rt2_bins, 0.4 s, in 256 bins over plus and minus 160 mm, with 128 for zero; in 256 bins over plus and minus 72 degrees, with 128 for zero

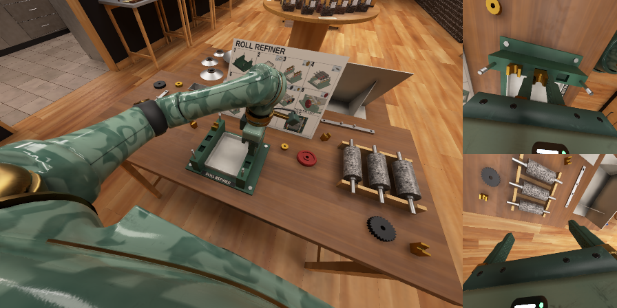R 524 -378 1146, 33 0 -94, 79 54 28, 110. L 458 86 925, 1 -1 -100, -100 0 -1, 26. Base. Camera 150 29 1319, 53 23 -82, 40 -92 0

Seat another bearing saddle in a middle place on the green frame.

0 128 128 128 128 128 128 0 128 128 122 128 128 129 255 128 128 128
